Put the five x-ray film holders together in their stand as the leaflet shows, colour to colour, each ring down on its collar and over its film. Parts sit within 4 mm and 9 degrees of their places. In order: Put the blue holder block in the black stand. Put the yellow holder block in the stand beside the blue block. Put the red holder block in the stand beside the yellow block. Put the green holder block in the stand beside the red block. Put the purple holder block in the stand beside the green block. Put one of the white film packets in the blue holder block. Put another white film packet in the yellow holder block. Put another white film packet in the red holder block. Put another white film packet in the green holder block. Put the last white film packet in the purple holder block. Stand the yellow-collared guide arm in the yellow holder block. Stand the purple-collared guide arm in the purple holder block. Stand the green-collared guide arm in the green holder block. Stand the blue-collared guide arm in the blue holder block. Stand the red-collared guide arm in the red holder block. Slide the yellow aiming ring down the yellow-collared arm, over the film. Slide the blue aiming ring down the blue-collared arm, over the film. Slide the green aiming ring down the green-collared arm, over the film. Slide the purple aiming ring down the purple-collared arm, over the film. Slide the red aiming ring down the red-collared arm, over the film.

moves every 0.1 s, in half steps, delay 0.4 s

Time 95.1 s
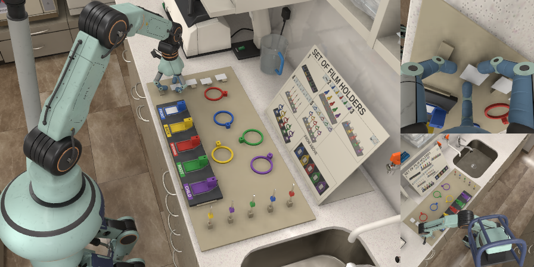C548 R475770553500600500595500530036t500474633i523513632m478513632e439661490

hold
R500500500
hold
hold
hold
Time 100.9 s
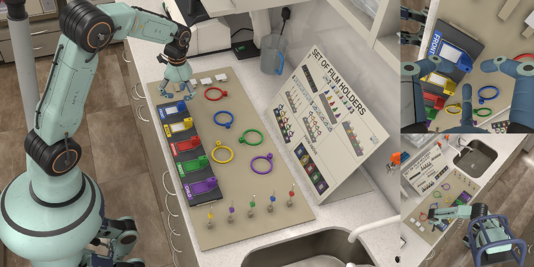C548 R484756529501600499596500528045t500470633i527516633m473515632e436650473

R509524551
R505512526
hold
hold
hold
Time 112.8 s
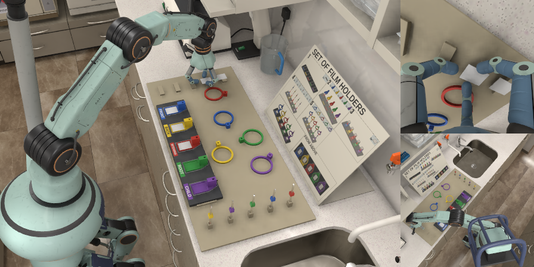C548 R504770562500600501595500530033t500476632i522512632m478512631e453678498

R501498499
R501496499
R500492500
R497488500
R493476495
R485466484
R465460462
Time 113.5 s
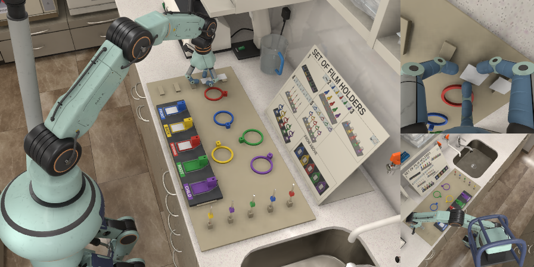C548 R505770562500600501595500530033t500476632i522512632m478512631e453678498

R444460440
R432466421
R429476408
R435484400
R440490394
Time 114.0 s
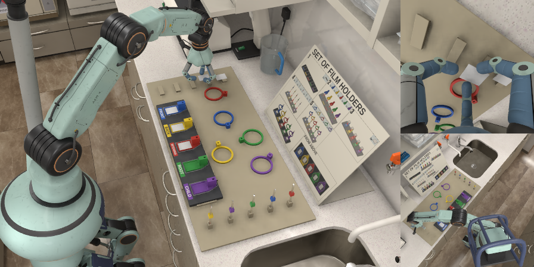C548 R501763558500600501595499530033t500476632i522512632m478512631e449670494

R449496389
R459498385
R472498381497502503500
R483500382
R496502378
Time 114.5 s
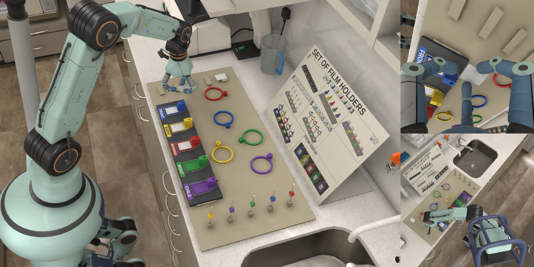C548 R483757533501600501595499530033t500476632i522512632m478512631e436650474

R506500377
R519502379
R530504382
R541508386
R547512389
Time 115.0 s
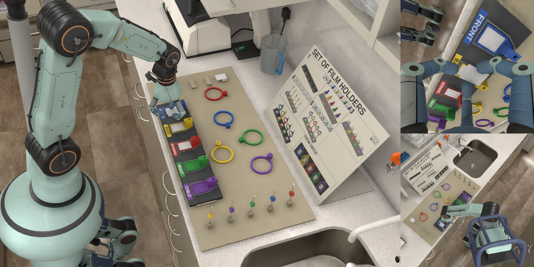C548 R476757502500600501596500530033t500476632i522512632m478512631e424641456

R552518394497502500500
R553524407
R539532436
R521532467
R510520488
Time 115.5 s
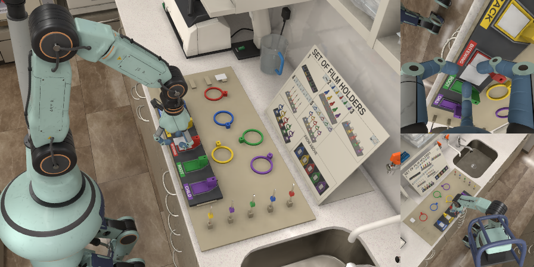C548 R484759471500600501596500529033t500476632i522512632m478512631e421640450

R504508496
hold
hold
hold
hold
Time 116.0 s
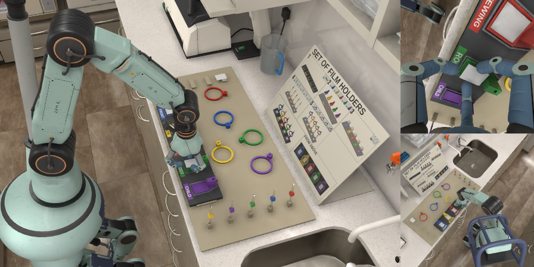C548 R492766456499600500596501529033t500476632i522512632m478512631e431642450

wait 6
R499504499501498499500
R497508500502498496500
R497510500
R497508500
R500506500t500499500i499501499m501501500
R500504500t500497501i501502500m499502501
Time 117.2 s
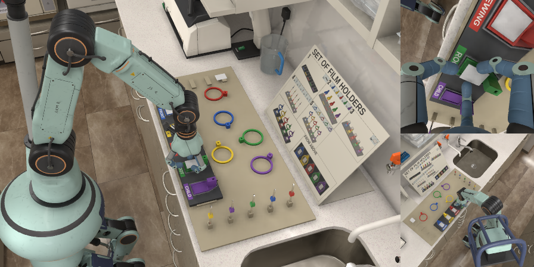C548 R492766456500600500596500529033t500476632i522512632m478512631e431643450

Rt500496501i502502501m497502501
Rt500496501i503502501m497502501
Rm497502501
Ri503502501m497502501
R500498500t500498500i505503501m496503501
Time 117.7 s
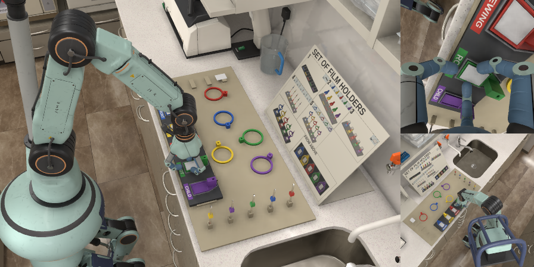C548 R492768456502600501596498530034t500475632i522512632m478512632e431643450

R501478501m496503501
R501456507i503501501m498502501
R497446530t500499500i500499500m499500500
R495448559i499499500m501499500
R495460592
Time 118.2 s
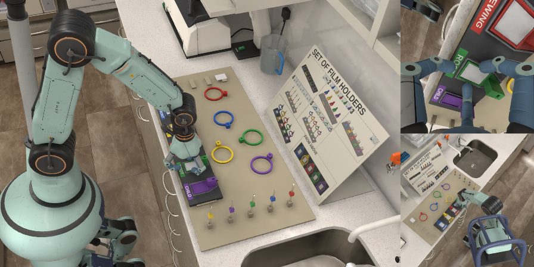C548 R491767456502600501596498530044t500471633i526515633m474515633e431643450

R498474616
R502488629
R506498630
R512504631
R516508629
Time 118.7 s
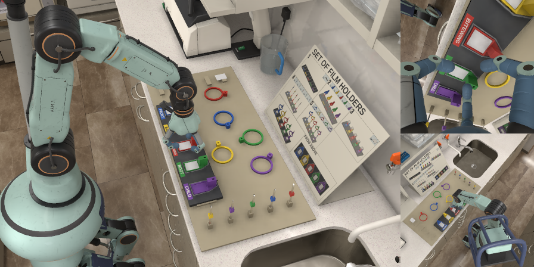C548 R491755468502600500596498529046t500470633i527515633m473516633e423640450

R522510630501500501500
R528514627
R533520624
R539524625
R543530623
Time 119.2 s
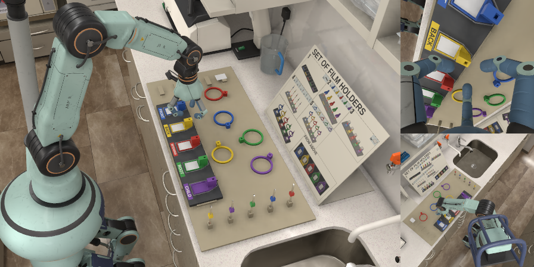C548 R494754506501600500596499529045t500469633i527515633m474515633e433645461

R546536618503500500500
R551536611
R551532602
R548524587
R541518574
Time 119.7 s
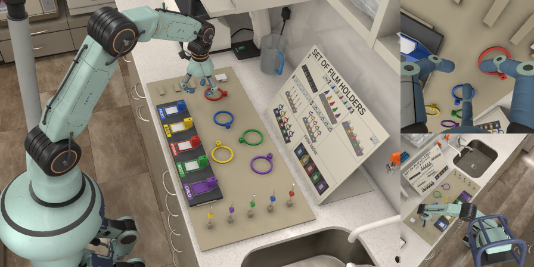C548 R504760539501600499596500529045t500469633i527515633m474515633e447660481

R535512555
R528510542
R516506523500500500500
R505504509
hold
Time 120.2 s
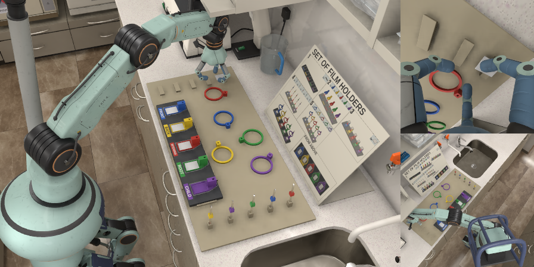C548 R515766563500600500596500529045t500469633i527515633m474515633e457684499

hold
R500502500
R499510499
R499516499501498501500
R499518499
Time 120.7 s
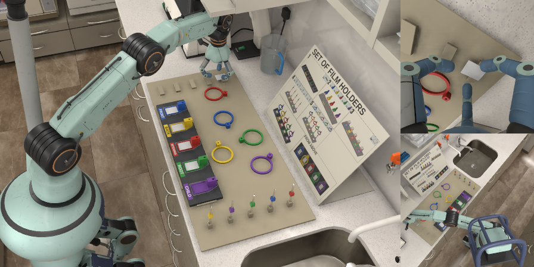C548 R518767567500600500596500529045t500469633i527515633m474515633e460695504

R500516500
R500510500
Rt500504500i494497500m505497500
R501506499500500500500t500510500i489495500m510494500
R503504500t500511500i490495500
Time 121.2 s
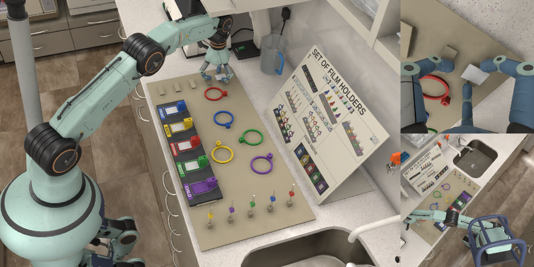C548 R518770567500600500595500530045t500469633i527515633m474515633e460695504

Rt500502500i499500500m501500500
R500504500t500498499i499500498m501501498
R503504500i499501498m501501498
Rt500499499
hold
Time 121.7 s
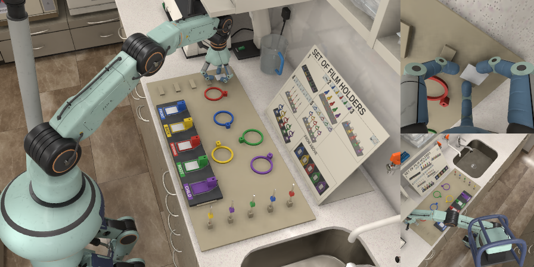C548 R518770567500600501595500530032t500478633i522511633m478511633e460695504

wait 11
R500498500
R500496500
R500492500
R499490499
R486484491
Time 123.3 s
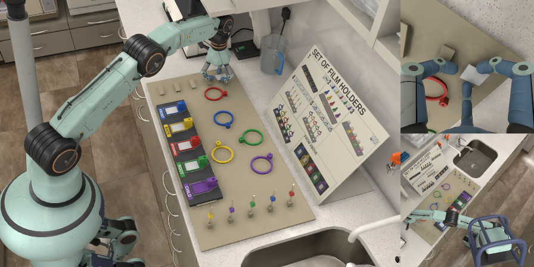C548 R519770567500600501595500530033t500476632i522512632m478512632e461696504

R468478480
R439474458
R418474437
R407472423
R403474416
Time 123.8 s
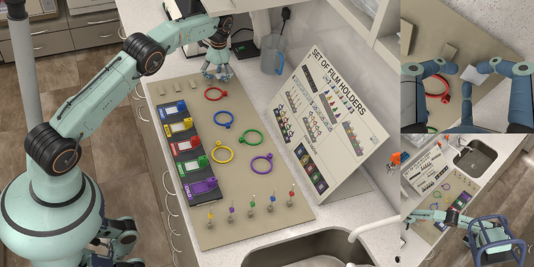C548 R518768567500600501595500530033t500476632i522512632m478512632e460693503

R407474409499500501500
R413476403
R422478398
R431482393
R439486384
